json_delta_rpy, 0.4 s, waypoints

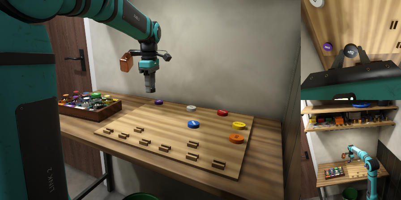R 647 76 119, 0 -1 -100, -99 -11 0, 42. Camera -65 -295 331, 84 44 -31, 46 -89 -2

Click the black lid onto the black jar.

{"arm": {"position": {"x": -81.6, "y": 125.9, "z": 31.3}, "rotation": {"roll": 0.2, "pitch": 0.2, "yaw": 0.0}, "grip": 0.29}}
